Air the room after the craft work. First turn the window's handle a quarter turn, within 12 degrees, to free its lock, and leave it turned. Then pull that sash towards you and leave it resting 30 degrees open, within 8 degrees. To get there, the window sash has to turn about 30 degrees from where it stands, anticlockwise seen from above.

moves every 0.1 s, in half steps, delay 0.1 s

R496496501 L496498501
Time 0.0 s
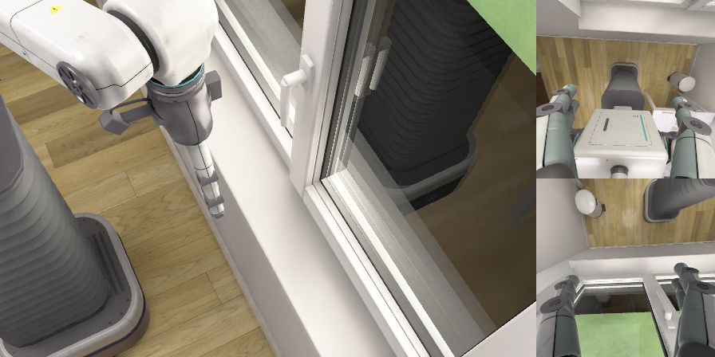C561 R481649342500600500454500589126t500425646i512574647m488574647e397613384 L410642450500600500546500411126t500575645i512426647m488426647e335613501

R497504505501498498500t500506500i500494500m500494500
R502516514505496494500t500512500i500489500m500489500
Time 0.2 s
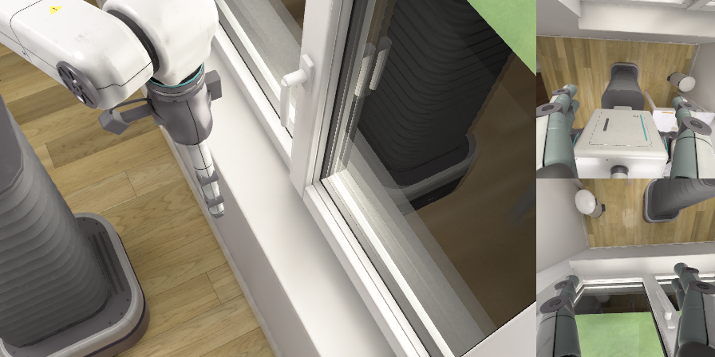C561 R481649342500600500454500589126t500425646i512574647m488574647e397613384 L410642450500600500546500411126t500575645i512426647m488426647e335613501

R511536528511494488500i500489500m500489500
R519558542518490482500t500510499i500490499m500490499
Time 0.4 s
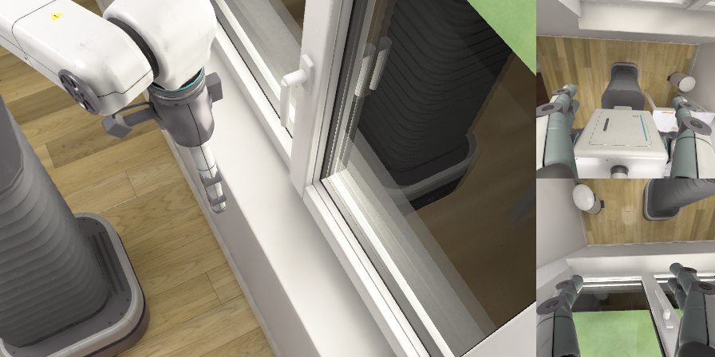C561 R482652344503600502452499588115t500433646i512566647m488566647e396613385 L410642450500600500546500411126t500575645i512426647m488426647e335613501

R524572551522486477500t500507500i500489500m500489500
R525574555526486474500t500506500i500489500m500489500e475492501
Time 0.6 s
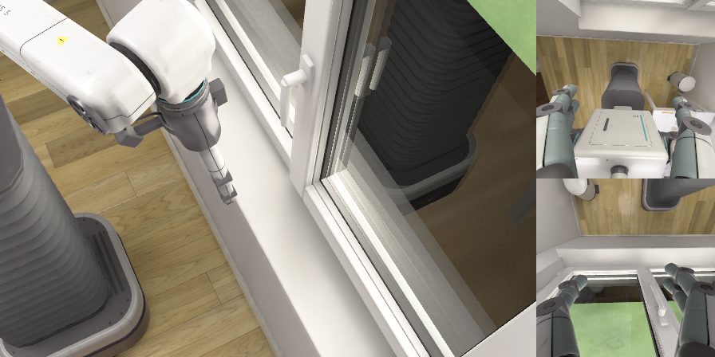C561 R485660349510599510448496586104t500439646i512560647m488560647e395613387 L410642450500600500546500411126t500575645i512426647m488426647e335613501

R525574557526486474500t500505500i500488500m500488500e477490492
R524570553526486474500t500506500i500489500m500489500
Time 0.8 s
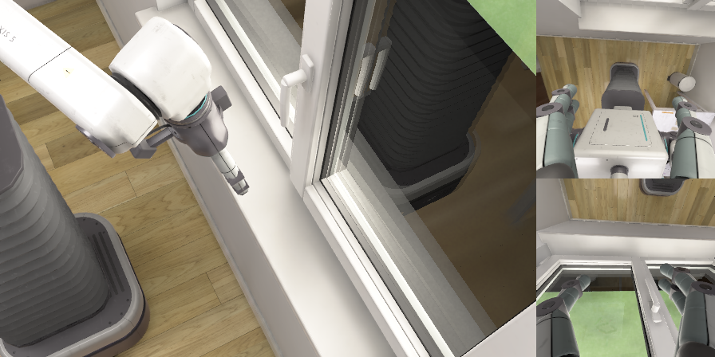C561 R489668356518596520443494582094t500442646i512553647m488553647e392612387 L410642450500600500546500411126t500575645i512426647m488426647e335613501

R524566551526486474500t500507500i500489500m500489500
R524562553526484474500t500508500i500490500m500490500
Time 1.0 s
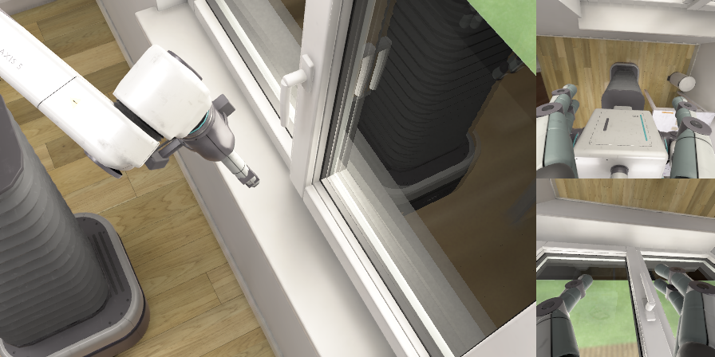C561 R492676362526592530438492578084t500446646i512546647m488546647e390611386 L410642450500600500546500411126t500575645i512426647m488426647e335613501

R524556551526484474500t500509500i500495500m500495500e514500492
R523554549526486474500t500509500i500496500m500496500e525506499
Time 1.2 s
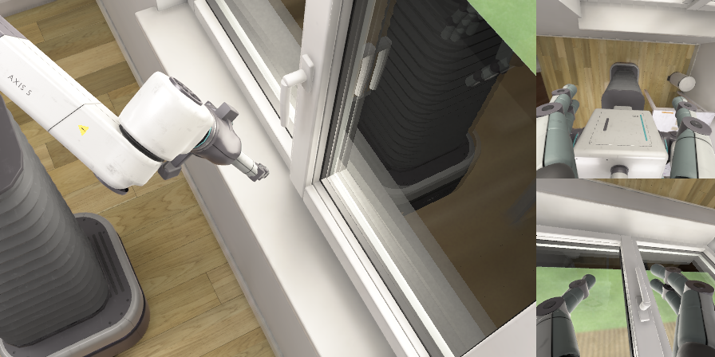C561 R495682368532586540433491573073t500450646i512541647m488541647e390610383 L410642450500600500546500411126t500575645i512426647m488426647e335613501

R523554549526486474500t500509500e535512504
R523550548526486474500t500500499i500496500m500496500e543520510
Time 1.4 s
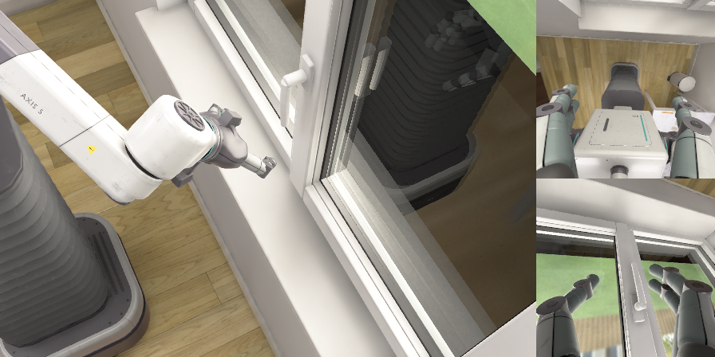C561 R498688373538578550428491569067t500456646i512539647m488539647e392611383 L410642450500600500546500411126t500575645i512426647m488426647e335613501

R522542546526486474500t500510499i500489499m500489499e547522505
R522538546526486474500t500501500i500499500m500499500e552528505
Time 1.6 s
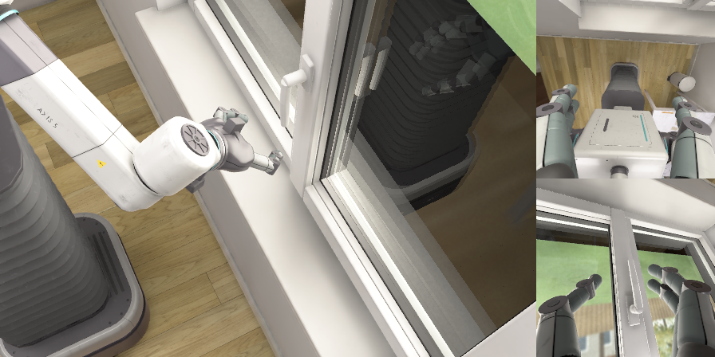C561 R501694378541569559424491564063t500457645i512537647m488537647e397613384 L410642450500600500546500411126t500575645i512426647m488426647e336613501

R521534544527486473500t500511499i500495499m500495499e555530502
R521530542526486474500t500499500i500505500m500505500e558536506
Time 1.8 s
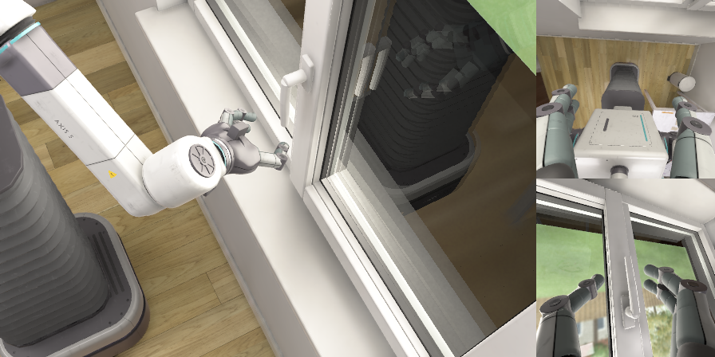C561 R504698384544559567420493559055t500462645i512533647m488533647e402615385 L410642450500600500546500411126t500575645i512426647m488426647e335613501

R520524538524486474500e555536502
R517520535520488477500e551536502
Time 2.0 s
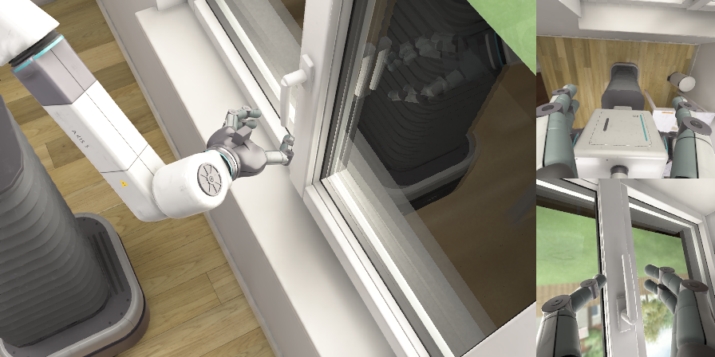C561 R506701388545548575416495554053t500464645i512534646m488534646e408619385 L410642450500600500546500411126t500575645i512426647m488426647e335613501

R511512528516490483500e539532505
R506506519511494488500e528526510
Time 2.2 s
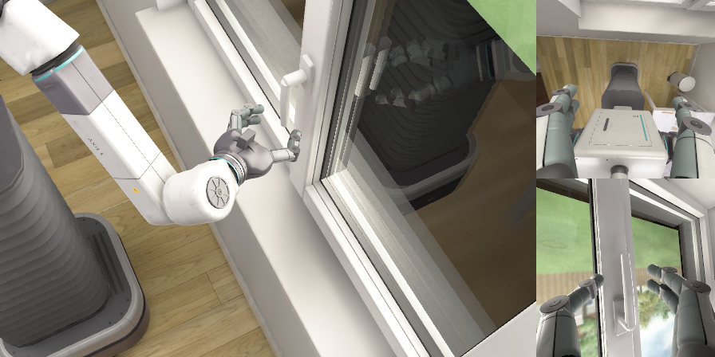C561 R509704392545539580413498550058t500461645i512537646m488537646e414623385 L410642450500600500546500411126t500575645i512426647m488426647e335613501

R501502510507496494500e517518509
hold
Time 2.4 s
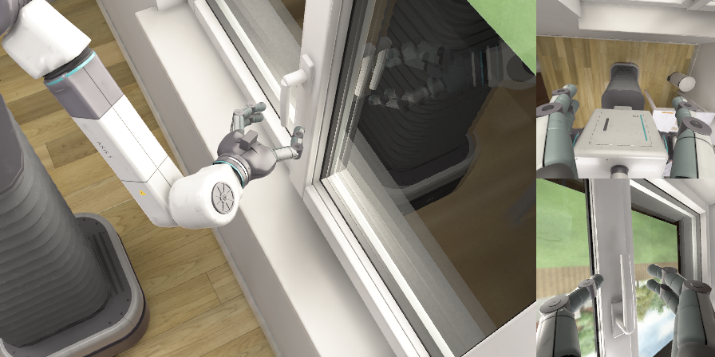C561 R509704393545535582412500548059t500461645i512537646m488537646e417626386 L410642450500600500546500411126t500575645i512426647m488426647e335613501

hold
hold
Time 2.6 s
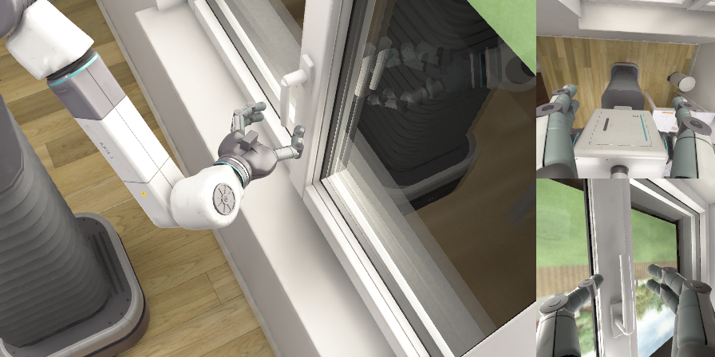C561 R509704393545534583412500548059t500461645i512537646m488537646e417626387 L410642450500600500546500411126t500575645i512426647m488426647e335613501

hold
R496496501
R494494502 L496498501
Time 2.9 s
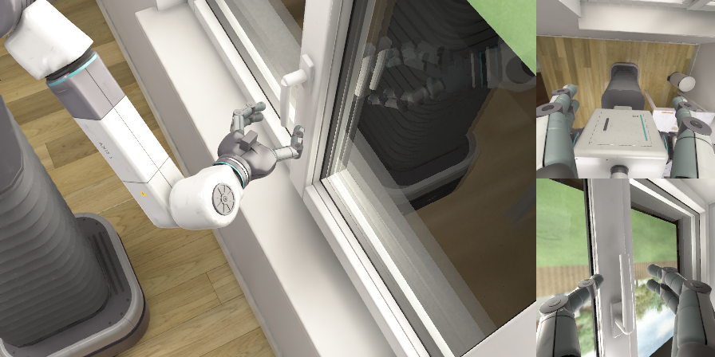C561 R509704393545534583412500548059t500461645i512537646m488537646e417626387 L410642450500600500546500411126t500575645i512426647m488426647e335613501

hold
hold
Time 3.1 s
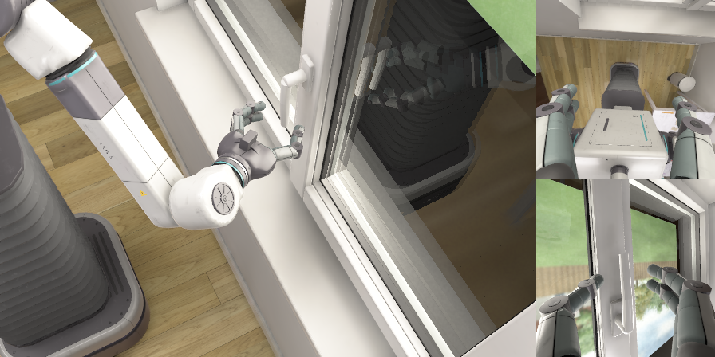C561 R509704393545534583412500548059t500461645i512537646m488537646e417626387 L410642450500600500546500411126t500575645i512426647m488426647e335613501

R496496501
hold
R497496503t500503500i500497500m500497500
R500500508t500508500i500492500m500492500
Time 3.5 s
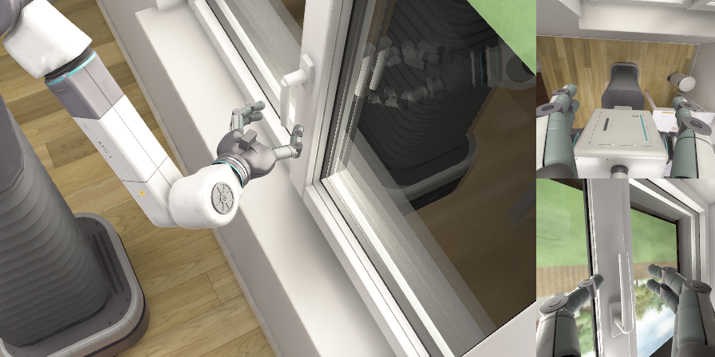C561 R509704393545534583412500548059t500461645i512537646m488537646e417626387 L410642450500600500546500411126t500575645i512426647m488426647e335613501

R505502515502500499500t500512500i500488500m500488500
R508506527t500512500i500488500m500488500e509520522
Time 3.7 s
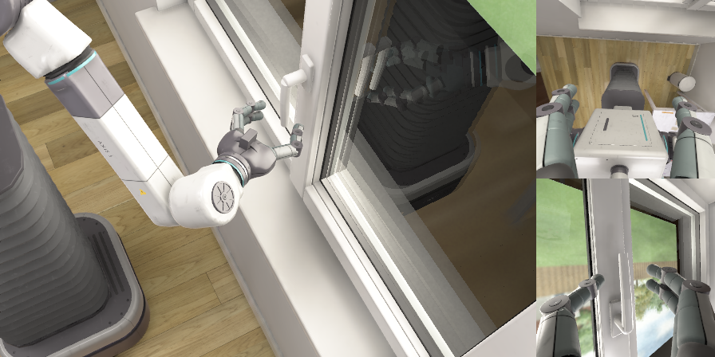C561 R509704394545534583412500548054t500464645i512535646m488535646e417626387 L410642450500600500546500411126t500575645i512426647m488426647e335613501

R512510534502500501500t500512500i500488500m500488500e511530538
R513512536502500501500t500512500i500488500m500488500e511528530
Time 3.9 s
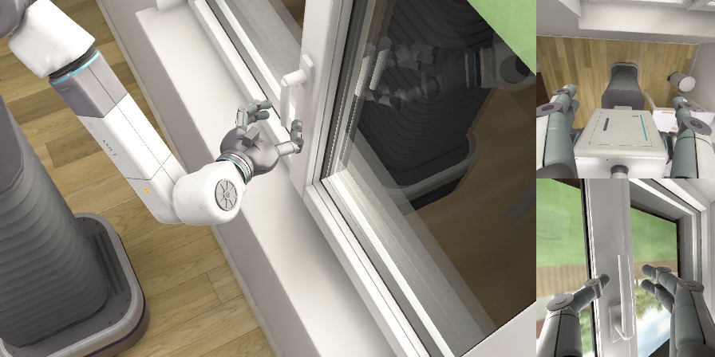C561 R511705396545533583412499548039t500471645i512527647m488527647e418628389 L410642450500600500546500411126t500575645i512426647m488426647e335613501

R511508528504500501500t500503500i500499500m500499500e510516512
R506504519t500507498i500494499m500494499
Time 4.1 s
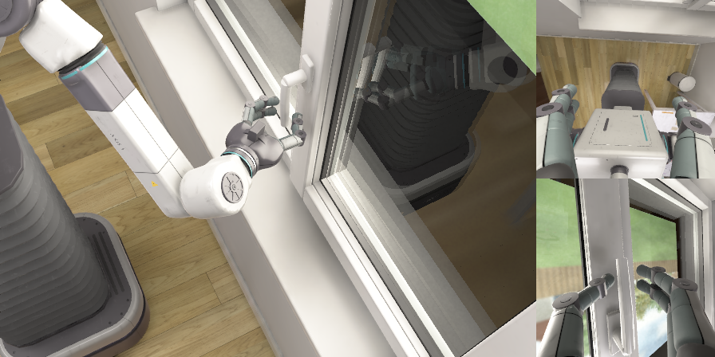C561 R512707400544533583412498548026t500478645i512521647m488521647e419631392 L410642450500600500546500411126t500575645i512426647m488426647e335613501

R501500510502500501500t500502500i500498500m500498500
R497498505t500504500i500495500m500495500
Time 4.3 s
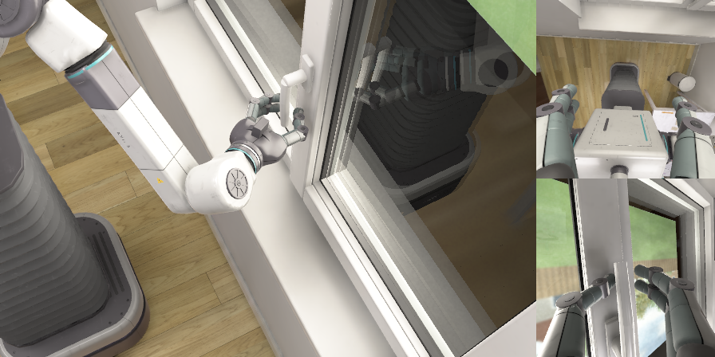C561 R514707403544532584412497547022t500480645i512520646m488520646e420632393 L410642450500600500546500411126t500575645i512426647m488426647e335613501

R499498502t500502501i500496500m500496500
Rt500508497i500493498m500493498
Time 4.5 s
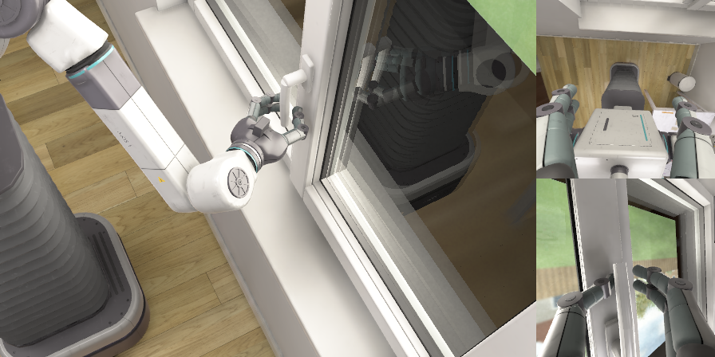C561 R514708403544532584412496547017t500483645i512517646m488517646e420632393 L410642450500600500546500411126t500575645i512426647m488426647e335613501

Rt500501500i500499500m500499500
Rt500506498i500495499m500495499
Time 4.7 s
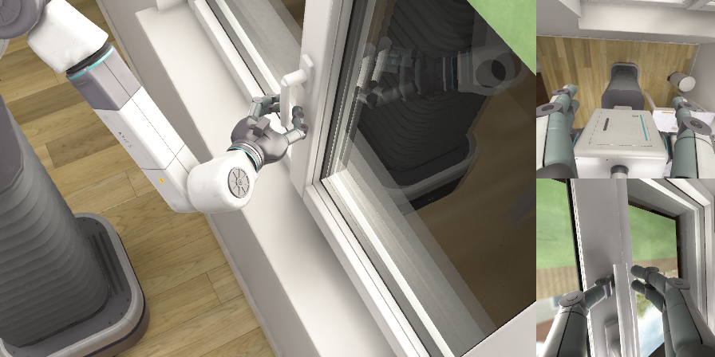C561 R514708403544532584412496547012t500485645i512514646m488514646e420632393 L410642450500600500546500411126t500575645i512426647m488426647e335613501

R496496501t500511496i500491497m500491497
Rt500500501i500499500m500499500
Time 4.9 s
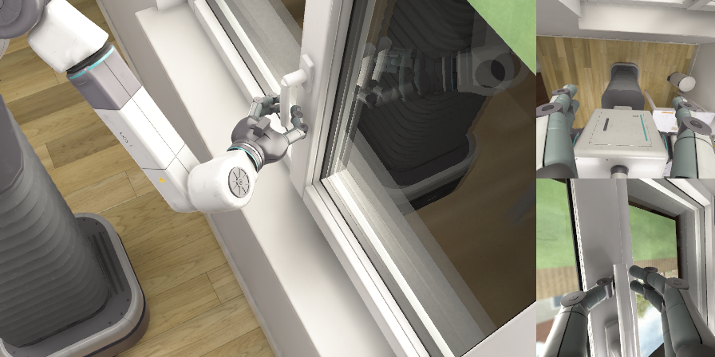C561 R514708404544532584412496547009t500487644i512513646m488513646e420632393 L410642450500600500546500411126t500575645i512426647m488426647e335613501

Rt500495502i500504501m500504501e501490483
Rt500491503e500480465
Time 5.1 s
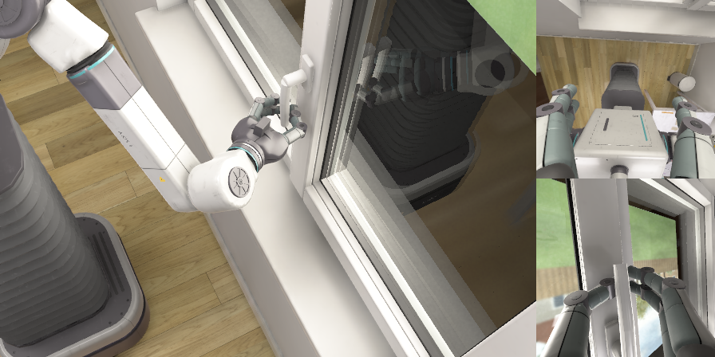C561 R514708404544532584412496547000t500492642i512508644m488508644e420632393 L410642450500600500546500411126t500575645i512426647m488426647e335613501

R496496499t500495502e501478460
R498496494494500495500t500498501e501494489
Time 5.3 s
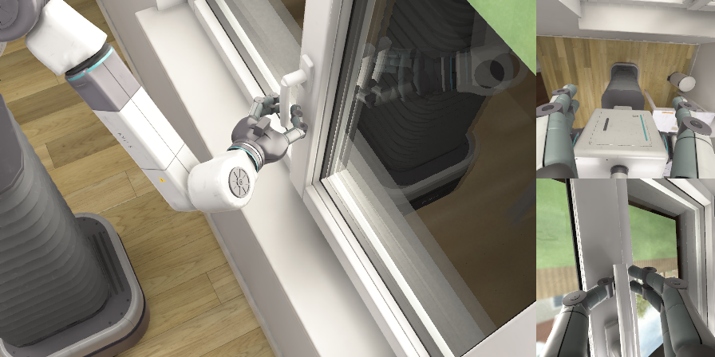C561 R514708404544532584412496547009t500487645i512512646m488512646e420630389 L410642450500600500546500411126t500575645i512426647m488426647e335613501

R505496488487500491500e500514527
R510498478483500484500e502530548
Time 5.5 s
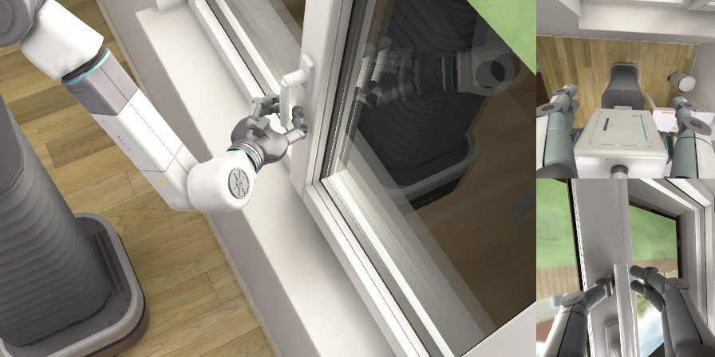C561 R514708403544532584412498548012t500484646i512514646m488514646e420629387 L410642450500600500546500411126t500575645i512426647m488426647e335613501

R514496471478498475500e505528536
R518490463475498472500
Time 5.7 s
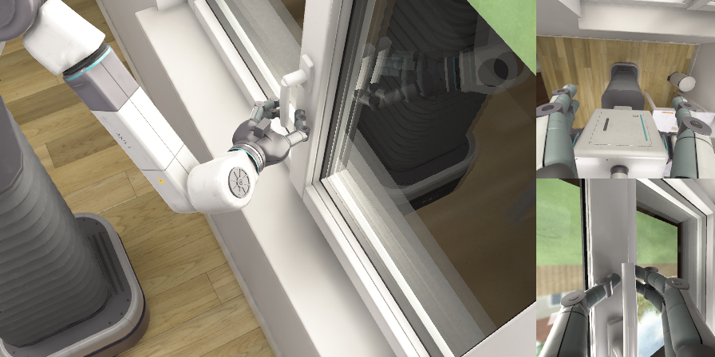C561 R515708401546535581412506547013t500484646i512516647m488514646e420631392 L410642450500600500546500411126t500575645i512426647m488426647e335613501

R520486454475498472500i500492498
R521482446474498470500i500485497m500498500
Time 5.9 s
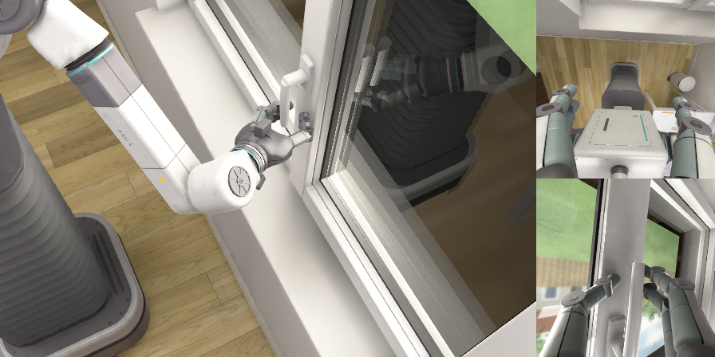C561 R517707399548538579413519545019t500485646i512526649m488515646e420633395 L410642451500600500546500411126t500575645i512426647m488426647e335613501

R525478443474496470500i500481496
R523470445475494472500i500478494m500495499
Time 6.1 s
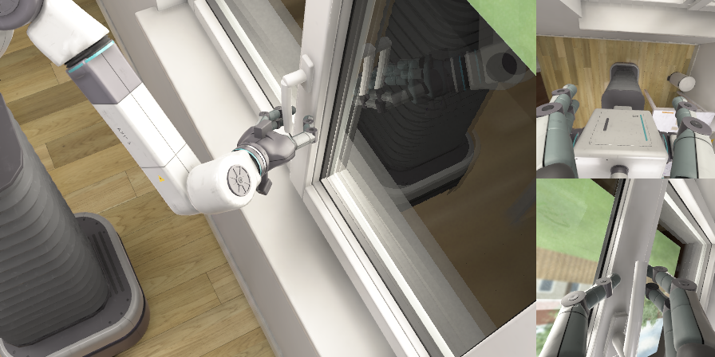C561 R519706395551540576415532541021t500484646i512528650m488518647e420634396 L409642452500600500546500411126t500575645i512426647m488426647e335613501

R521464450475494472500i500476493m500493498
R518456455472492471500i500476492m500492498
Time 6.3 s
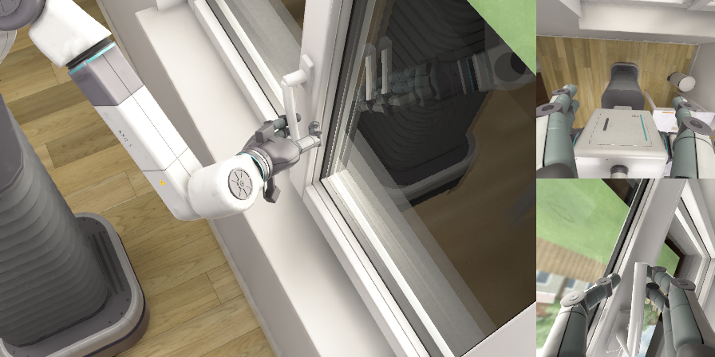C561 R521704390554542573417543536021t500484646i512526650m488519648e420635396 L410642451500600500546500411126t500575645i512426647m488426647e335613501

R515452460473492473500i500476492m500491498
R512446465473490473500i500477492m500491497e496490493
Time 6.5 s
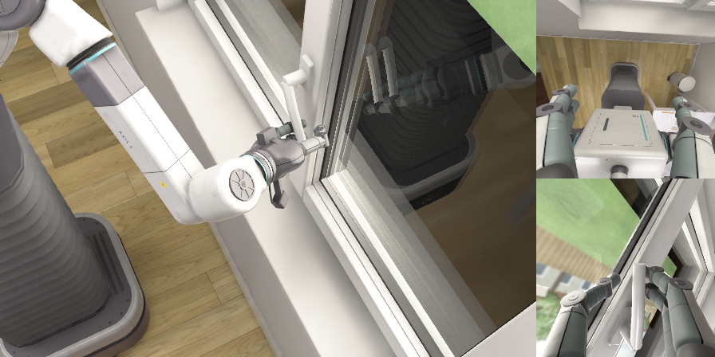C561 R523701387556543571421555529018t500484646i512521648m488518648e420635397 L410642450500600500546500411126t500575645i512426647m488426647e335613501

R510442470473488473500i500478492e490482488
R507438475474488474500i500480492m500492497e488484495
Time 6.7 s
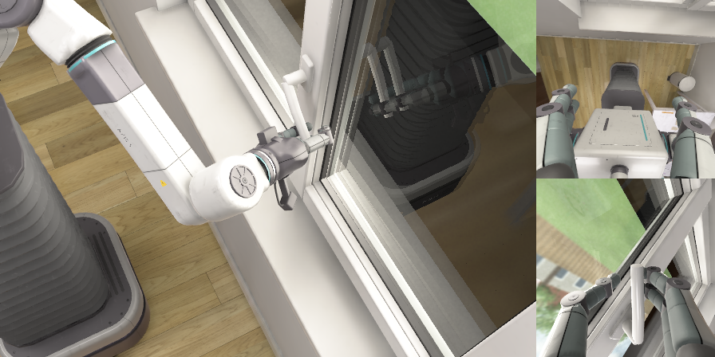C561 R525697384557545568426564520015t500484646i512517647m488516648e419635397 L410642451500600500546500411126t500575645i512426647m488426647e335613501

R504434480472490477500i500482492m500492496e485490506
R500434487468494478500m500491496e479494519
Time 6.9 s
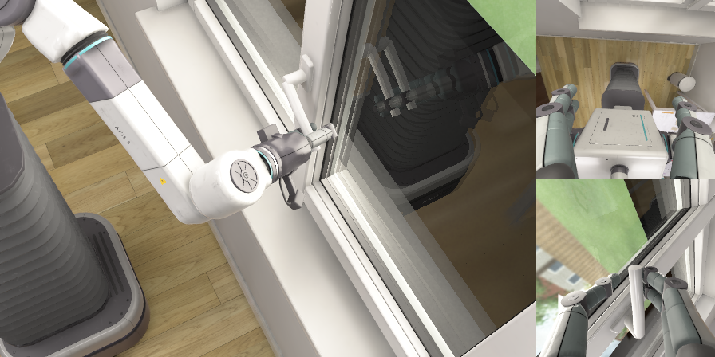C561 R526693381559547566431572510012t500484646i512512646m488516648e418633397 L410642450500600500546500411126t500575645i512426647m488426647e335613501

R496440495469496480500
R493446498475498485500i500488495
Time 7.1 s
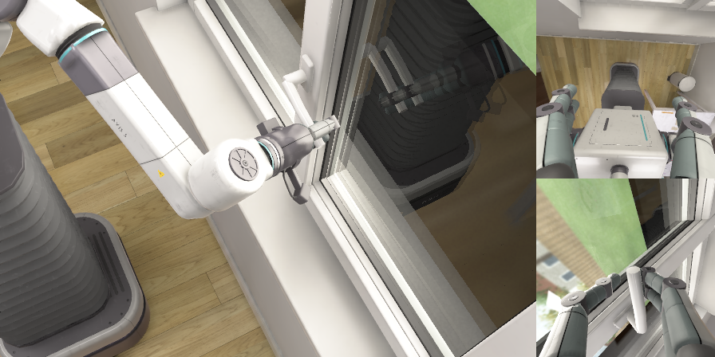C561 R527688380560550562437577500011t500484646i512509645m488515647e416633399 L410642450500600500546500411126t500575645i512426647m488426647e335613501

R492458500482500489500i500490496
R492472500i500492497m500491496
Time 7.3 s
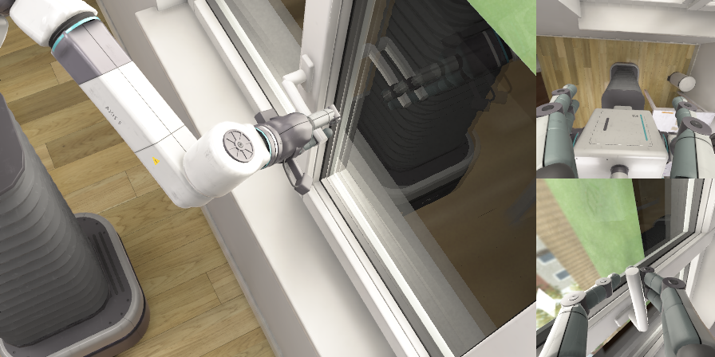C561 R527684380563552558441581491010t500484646i512508644m488515647e413633402 L410642450500600500546500411126t500575645i512426647m488426647e335613501

R492480500498500499500i500494498
Ri500494498m500490496
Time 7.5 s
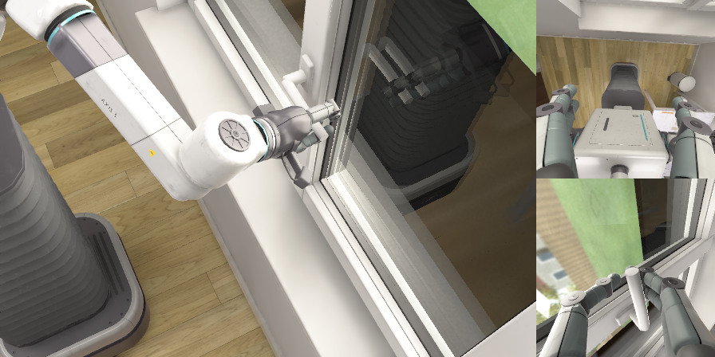C561 R527683379565553555443582488010t500484646i512508644m488516647e412633403 L410642450500600500546500411126t500575645i512426647m488426647e335613501

Ri500495498
R490484501i500495498m500487495
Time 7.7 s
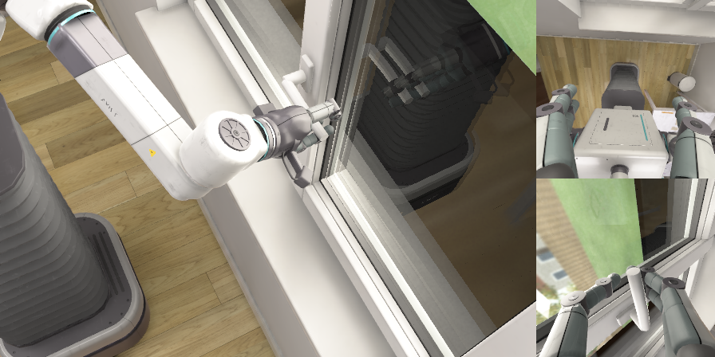C561 R528683379565553555444582488012t500484646i512509645m488517647e412633403 L410642450500600500546500411126t500575645i512426647m488426647e335613501

R482486497500498500500i500495498
R474486491501494502500i500495498m500486495
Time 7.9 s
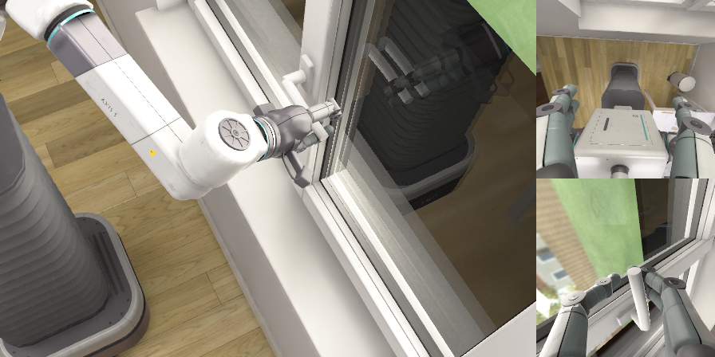C561 R528682380565552555444582488013t500484646i512510646m488518647e412633403 L410642450500600500546500411126t500575645i512426647m488426647e335613501

R458488477503488503500i500496498m500485494
R441488463503484503500i500497498m500484494
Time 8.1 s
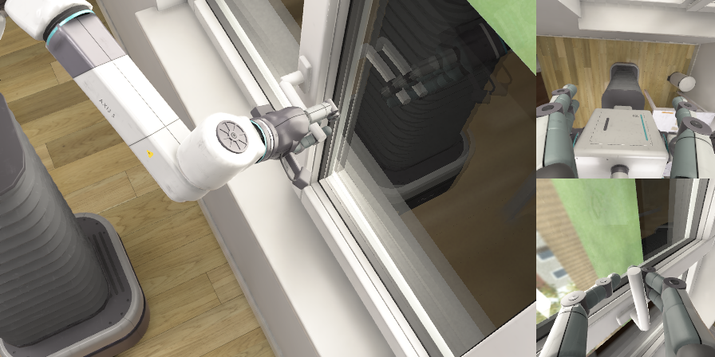C561 R526682379564552556444582487013t500484646i512511646m488518647e412632403 L411642450499600500546500411126t500575645i512426647m488426647e335613501

R426490449503480503500e505476461
R419490439503476503500i500498499m500483493e510472449
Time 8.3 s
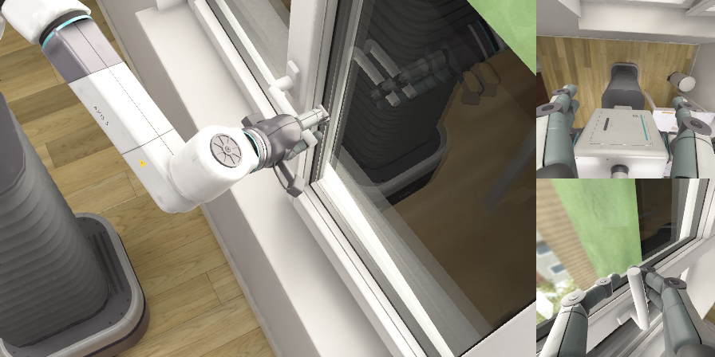C561 R521682376560552560445582485012t500484646i512510645m488517647e412631401 L411642450499600500546500411126t500575645i512426647m488426647e335613501

R420490434501476504500i500499500e515476445
R426490434501476504500m500482493
